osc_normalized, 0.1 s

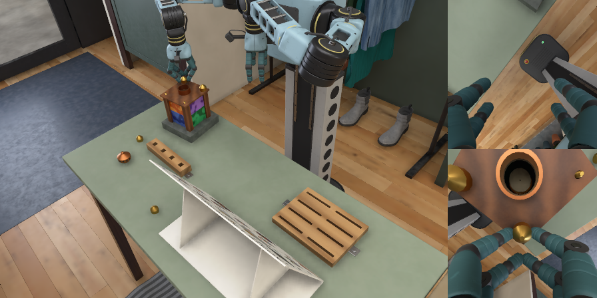R 352 -227 165, -1 -1 -100, 78 -63 0, 18, tips 18 -17 130, 19 17 131, -19 6 127, -19 -5 127. L 252 51 251, 0 0 -100, -78 -63 0, 79, tips 19 48 131, 19 -48 131, -19 -48 131, -19 48 131. Base. Camera 988 817 895, -44 -59 -67, -75 66 -10

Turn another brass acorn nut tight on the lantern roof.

[-0.009, 0.029, -0.005, -0.001, 0.000, -0.349, 0.93, 0.000, 0.000, 0.000, 0.000, 0.000, 0.000, 0.000, 0.000, 0.000, 0.000, 0.000, 0.000, 0.000, 0.000, 0.000, 0.000, 0.000, 0.000, -0.43, 0.000, 0.000, 0.000, 0.000, 0.000, 0.000, 0.000, 0.000, 0.000, 0.000, 0.000, 0.000, 0.000, 0.000, 0.000]
